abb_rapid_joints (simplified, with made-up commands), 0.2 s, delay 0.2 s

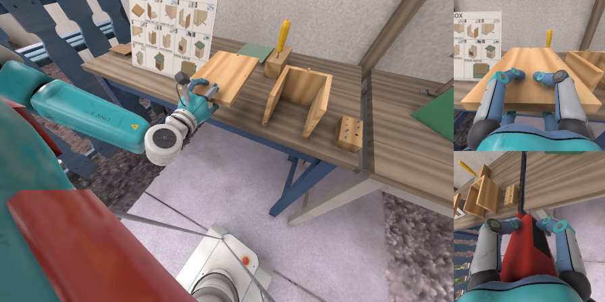R joints -18 56 -12 124 -132 29 -12, 378 -329 1022, 72 41 -56, -39 -43 -81, 34, tips 0 -24 122, 22 0 122, 0 23 122, -25 0 122. L joints 14 44 -72 101 -66 -80 -109, 421 298 980, 98 21 -1, 15 -69 71, 17, tips 0 17 121, 18 0 123, 0 -13 122, -13 0 123. Torso joints 644. Base. Head 35 55. Camera 135 41 1227, 47 33 -82, 57 -82 0
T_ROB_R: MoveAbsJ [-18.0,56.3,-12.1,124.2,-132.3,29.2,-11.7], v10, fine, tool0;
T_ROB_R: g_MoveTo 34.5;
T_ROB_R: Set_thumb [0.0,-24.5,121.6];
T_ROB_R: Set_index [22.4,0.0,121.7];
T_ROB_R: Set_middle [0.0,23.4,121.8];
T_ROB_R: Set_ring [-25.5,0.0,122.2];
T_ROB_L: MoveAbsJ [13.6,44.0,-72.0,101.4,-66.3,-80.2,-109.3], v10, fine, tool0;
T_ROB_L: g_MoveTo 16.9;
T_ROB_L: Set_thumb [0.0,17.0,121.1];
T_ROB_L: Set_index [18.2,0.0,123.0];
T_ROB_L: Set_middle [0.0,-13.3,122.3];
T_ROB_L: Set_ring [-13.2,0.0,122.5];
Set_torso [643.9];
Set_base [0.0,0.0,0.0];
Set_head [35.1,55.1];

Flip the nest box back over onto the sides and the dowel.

T_ROB_R: MoveAbsJ [-18.2,56.3,-12.0,124.3,-132.3,29.2,-11.6], v10, fine, tool0;
T_ROB_R: g_MoveTo 19.5;
T_ROB_R: Set_thumb [0.0,14.5,89.8];
T_ROB_R: Set_index [-24.6,0.0,72.6];
T_ROB_R: Set_middle [0.0,-24.7,72.7];
T_ROB_R: Set_ring [24.5,0.0,71.2];
T_ROB_L: MoveAbsJ [13.8,47.8,-69.8,111.1,-63.9,-81.4,-115.5], v200, fine, tool0;
T_ROB_L: g_MoveTo 1.9;
T_ROB_L: Set_thumb [0.0,-17.7,90.4];
T_ROB_L: Set_index [-28.8,0.0,64.0];
T_ROB_L: Set_middle [0.0,31.6,65.4];
T_ROB_L: Set_ring [29.8,0.0,65.7];
